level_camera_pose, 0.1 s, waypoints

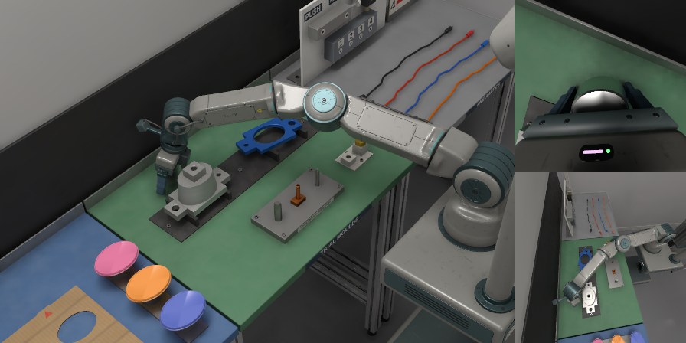R -310 1291 1351, -26 96 8, 27 0 96, 89. Base. Camera 1307, -4 69 72, 100 6 0
R422823588474596508527500596089 B500500500

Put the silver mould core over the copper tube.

R424817588474596508527500596079
